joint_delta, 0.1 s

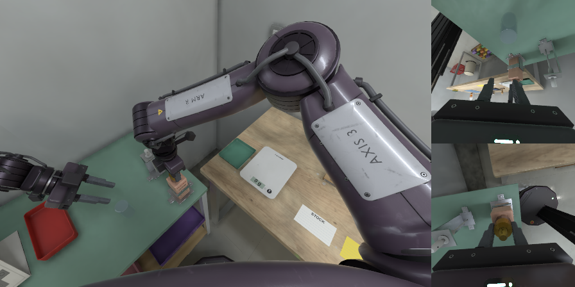R joints 111 -15 -122 80 -56 26 59, 434 121 122, -1 0 -100, -79 -62 1, 36. L joints -43 80 38 112 -72 35 21, 359 304 168, 3 -72 -70, 100 3 0, 40. Torso joints 821. Base. Camera 130 -1 647, 64 -5 -77, -8 -100 0

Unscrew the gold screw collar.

R504497495499504505207464 L500501499500502500501500 B500500500
